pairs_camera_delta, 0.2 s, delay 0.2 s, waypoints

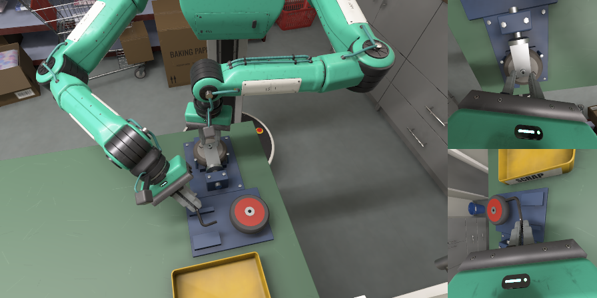R -71 132 637, 57 66 49, -79 59 14, 5. L -38 -24 745, -1 60 80, -99 -10 7, 28. Base. Camera 673, 1 -60 -80

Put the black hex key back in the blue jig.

R: position x=+2 y=+32 z=+26 rotation rx=+9.1 ry=+5.0 rz=+7.4 grip=-5 | L: position x=+0 y=+0 z=+0 grip=+1 | base forward=+0 left=+0 turn_left=+0.0
